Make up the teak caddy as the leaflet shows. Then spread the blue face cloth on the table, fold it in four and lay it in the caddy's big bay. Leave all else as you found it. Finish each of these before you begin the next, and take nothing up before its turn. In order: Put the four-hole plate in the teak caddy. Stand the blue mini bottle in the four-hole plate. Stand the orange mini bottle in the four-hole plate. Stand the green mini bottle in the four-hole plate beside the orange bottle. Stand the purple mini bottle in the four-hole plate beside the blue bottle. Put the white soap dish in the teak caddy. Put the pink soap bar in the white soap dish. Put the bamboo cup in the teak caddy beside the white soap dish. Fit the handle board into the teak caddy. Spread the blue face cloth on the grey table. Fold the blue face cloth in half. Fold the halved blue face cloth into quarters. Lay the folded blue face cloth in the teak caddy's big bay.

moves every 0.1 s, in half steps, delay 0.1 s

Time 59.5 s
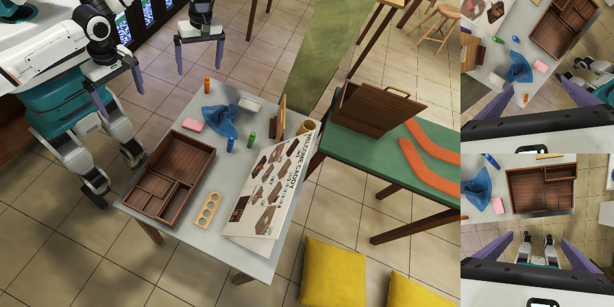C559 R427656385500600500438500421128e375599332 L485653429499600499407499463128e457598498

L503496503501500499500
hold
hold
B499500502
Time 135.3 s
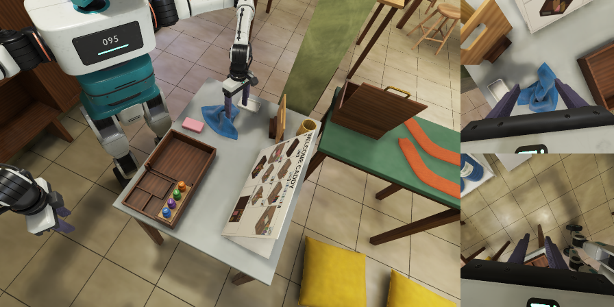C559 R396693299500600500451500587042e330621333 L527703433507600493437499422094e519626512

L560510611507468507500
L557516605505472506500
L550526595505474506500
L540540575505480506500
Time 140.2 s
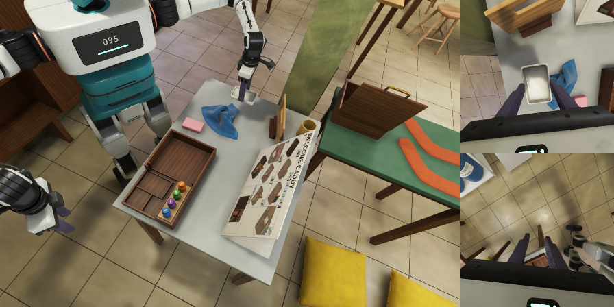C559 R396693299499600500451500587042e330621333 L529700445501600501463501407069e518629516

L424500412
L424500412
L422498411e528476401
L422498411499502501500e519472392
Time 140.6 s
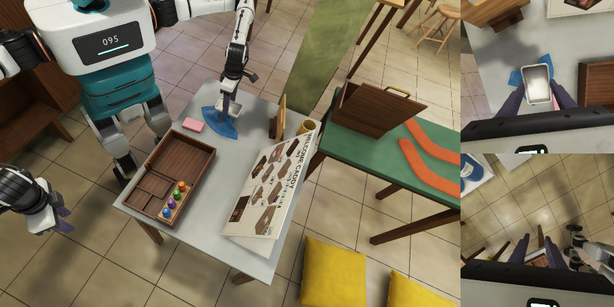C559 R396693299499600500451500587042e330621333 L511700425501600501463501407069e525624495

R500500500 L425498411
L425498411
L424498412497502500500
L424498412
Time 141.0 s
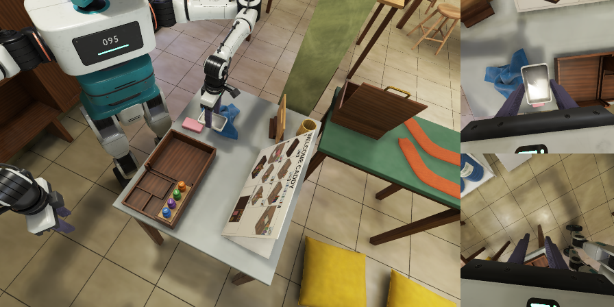C559 R396693299499600500451500587042e330621333 L497700408500600501462501407069e526621475

L424498412e471488387
L425498411e462492388
L425498411499502501500e454496395
L424498412
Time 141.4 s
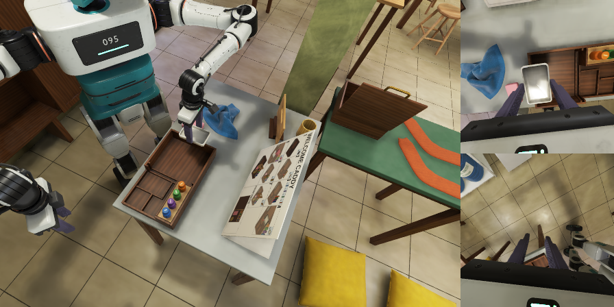C559 R396693299499600500451500587042e330621333 L477700386501600500461501408069e517619444

L424498412
L424498412
L425500411497502500500
L427504412e419508422
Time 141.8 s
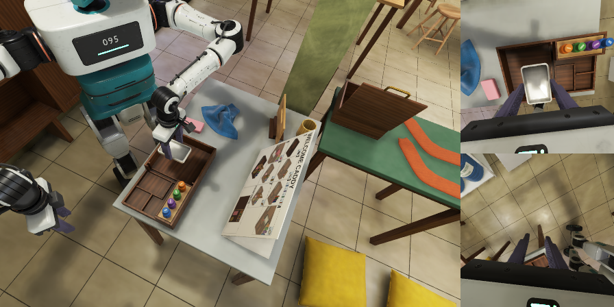C559 R396693299499600500451500587042e330621333 L460700366500600501461501408069e502621423

L431512417e416512431
L443534433e428528447
L459558450e443538463
L480574472497502500500
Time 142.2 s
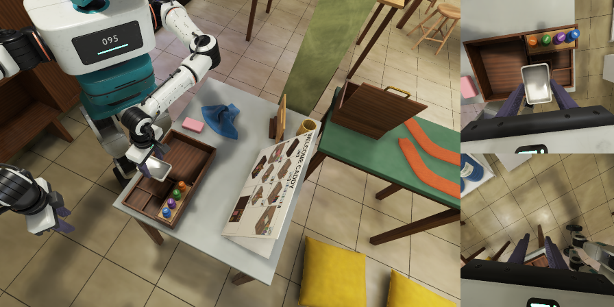C559 R396693299499600500451500587042e330620333 L446705350500600500460500408069e485626411

L495578488
L502562496
L503540500
L503518500
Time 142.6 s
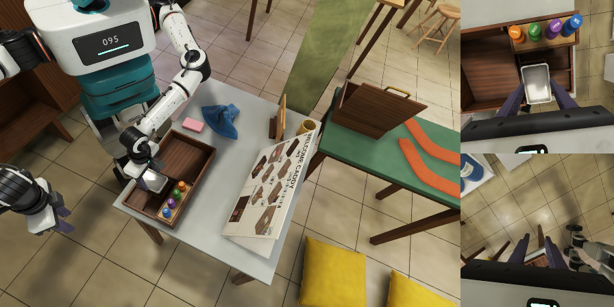C559 R396693299499600500451500587042e330621333 L444720347500600499459500409069e483634409

L503506500
hold
hold
hold
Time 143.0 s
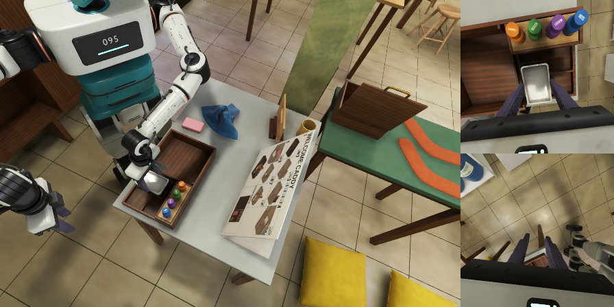C559 R396693299499600500451500587042e330621333 L444722347500600499459499409069e483635409

L501500499
L503502494
L502506493501500499500
L502508496
L504508502
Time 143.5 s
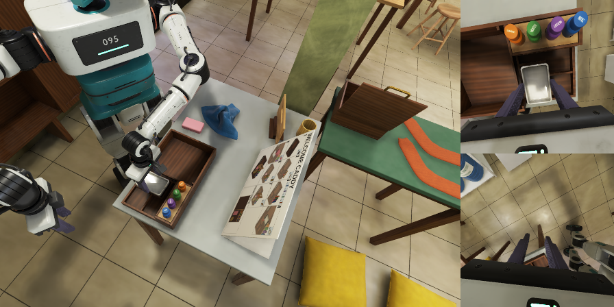C559 R396693299499600500451500587042e330621333 L445722346501600500459500409069e481636409

L504508504
L501510504
L498508504
L498506507
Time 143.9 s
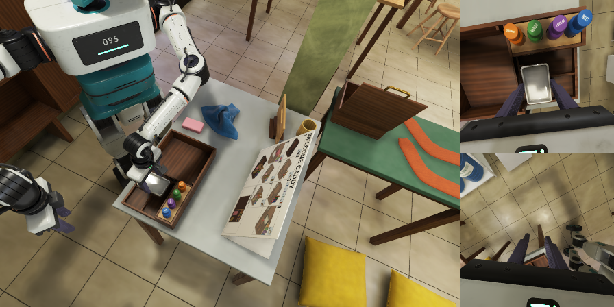C559 R396693299499600500451500587042e330621333 L445725347501600500459500409069e482637409

L497504508
L497502508
L498502504
L500502500
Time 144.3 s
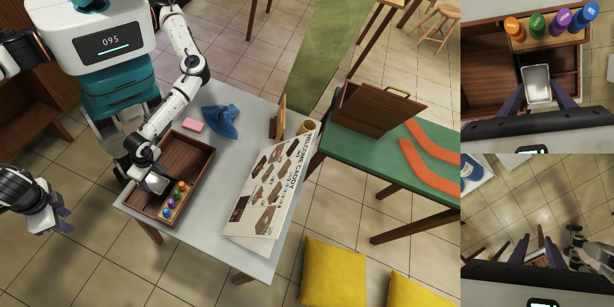C559 R396693299499600500451500587042e330621333 L444726349501600500459500409069e483637409

L500504497
L499506496
L500508497
L500508497
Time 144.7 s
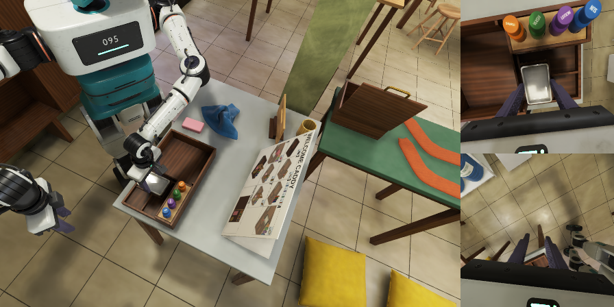C559 R396693299499600500451500587042e330621333 L444727348501600500459501409069e482638409

L502508496
L500508497
hold
hold
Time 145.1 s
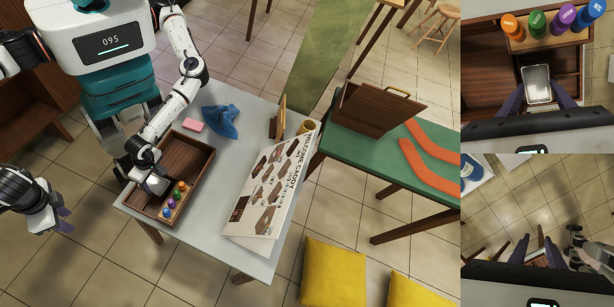C559 R396693299499600500451500587042e330621333 L445728348501600500460501409069e482639409

hold
L500500500500500500500
hold
hold
hold
L500500500500500500513
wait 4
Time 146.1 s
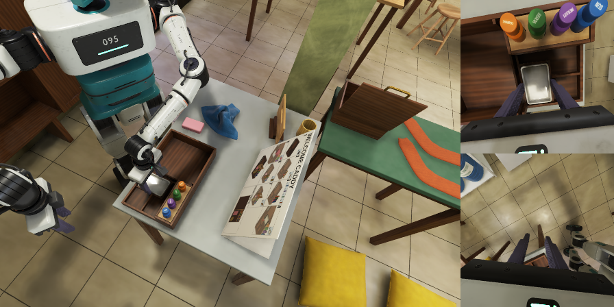C559 R396693299499600500451500587042e330621333 L445729348501600500460501409082e482639409

hold
L500492500
L499474499499500501500
L503456506500500503500
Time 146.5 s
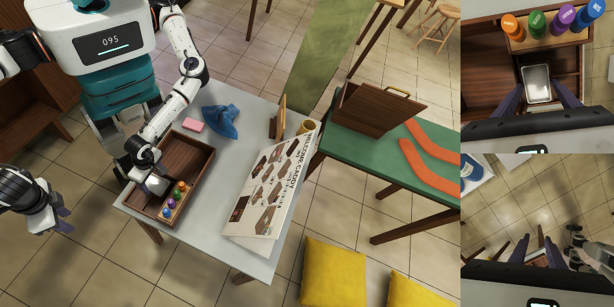C559 R396693299499600500451500587042e330621333 L445726348501600500459500409082e482638409

L509440522501500504500
L518438543503500506500
Re500500500 L529452572503498506500e572462545
L538470593504498507500e584472561
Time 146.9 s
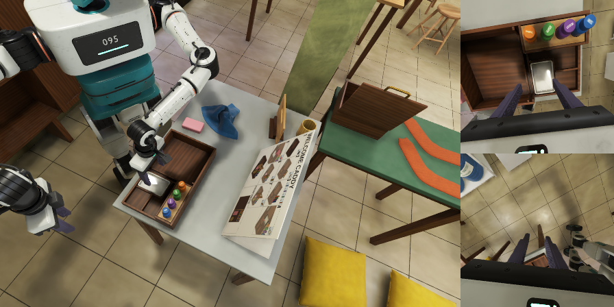C559 R396693299499600500451500587042e330621333 L449714357497600500460499408082e494630416

Re497502500 L544482606505498509500e585482577
L546488613507496510500e583488586
L545490616508496512500e576496593
L546486613508496512500e570492604
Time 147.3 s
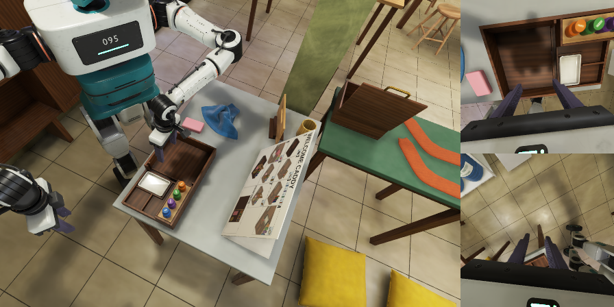C559 R396693299499600500451500587042e330621333 L458710381490599503462499407082e513627435

Re499502501 L546488613507496510500
L546488613507498510500
L546486613507498510500
L544494609507498510500
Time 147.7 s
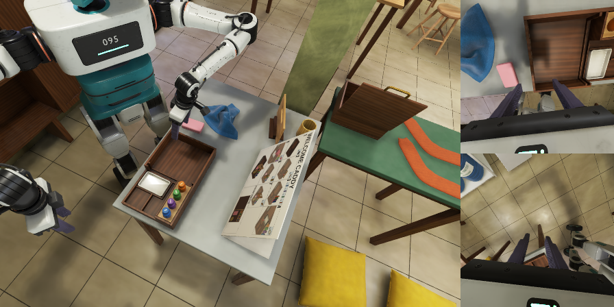C559 R396693299500600500451500587042e330621333 L468707406482598506465499406082e525626462

L539504595505498509500
L531522578505498506500
L519544553504500504500
L512554530503500503500
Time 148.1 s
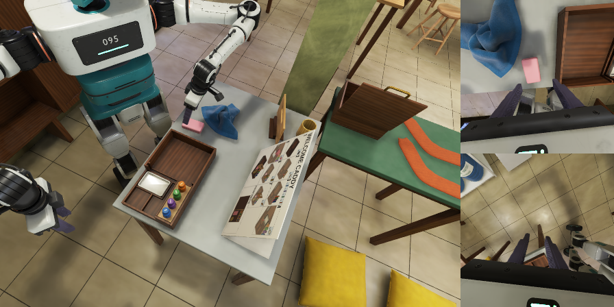C559 R396693299500600500451500587042e330621333 L475711423476597508466499406082e527630482

L505546514
L503530503
L500514500
L500504500
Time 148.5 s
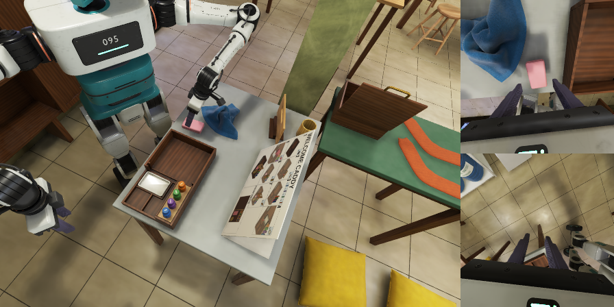C559 R396693299499600500451500587042e330621333 L476718425476597509466500406082e527633483

hold
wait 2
L502516496501500501500
L504530493
L502536496e499510484
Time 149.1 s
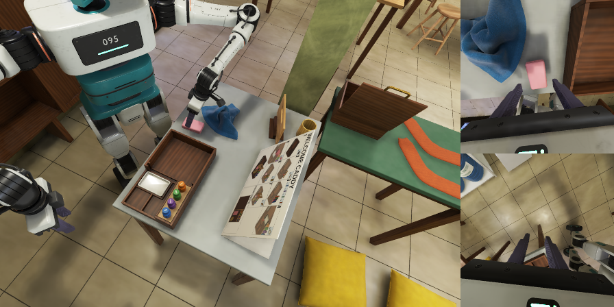C559 R396693299499600500451500587042e330621333 L476721424475596509466500406082e527634481

L501534499e499508487
L500528500e500508494
L500522500
hold
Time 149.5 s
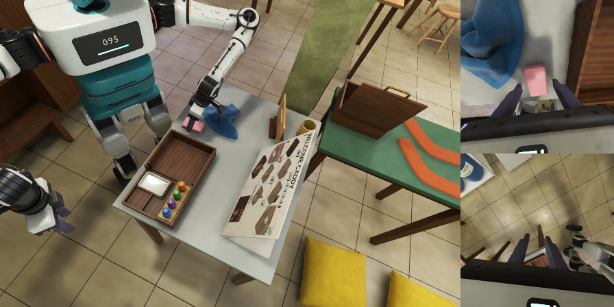C559 R396693299499600500451500587042e330621333 L476728424475596509466500406082e527636479

L500502500
hold
hold
L500500500500500500468
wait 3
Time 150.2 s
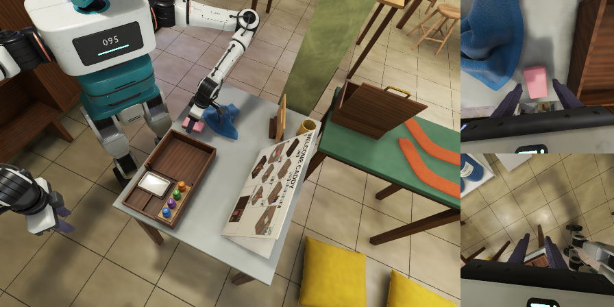C559 R396693299499600500451500587042e330621333 L476729424475596509466500406082e527636479

hold
hold
hold
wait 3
L500480500
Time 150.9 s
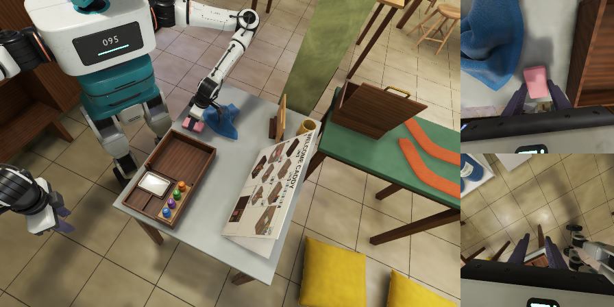C559 R396693299499600500451500587042e330621333 L476729424475596509466500406055e527636479

L500456497
L495432488500502500500
L490414474
L479414451
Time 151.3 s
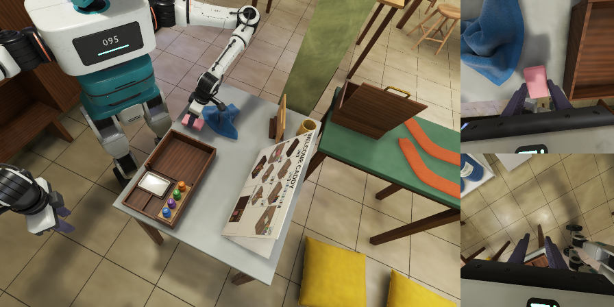C559 R396693299499600500451500587042e330621333 L476717422476597509465500406055e527631479

L470426430500502500500e493464422
L463448414e486472403
L460464404500502500500e477484393
L457474401e468490393
